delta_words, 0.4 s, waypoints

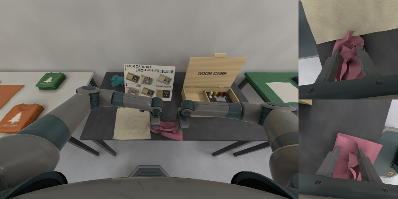R 209 743 319, 0 100 0, 0 0 -100, 47. L 38 733 331, 0 100 0, 0 0 100, 45. Base. Head 0 52. Camera 771, 0 79 61, 100 0 0

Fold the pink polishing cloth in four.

R left 4 down 1 tipaway 0 close 3 L right 2 tipaway 0 close 3 B500500500 E501500
